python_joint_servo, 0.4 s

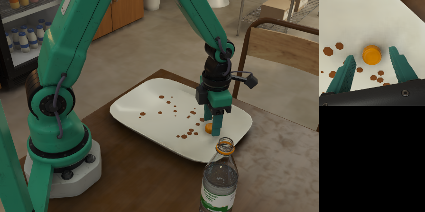R joints -14 24 122 33 -170, 371 93 34, 2 0 -100, 8 -100 0, 55. Camera 141 -616 626, 10 80 -59, 99 -12 1
arm.servo_j([-0.245, 0.414, 2.134, 0.574, -2.974])
arm.gripper.move(0.055)

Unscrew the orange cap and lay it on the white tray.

arm.servo_j([-0.242, 0.157, 2.224, 0.475, -2.976])
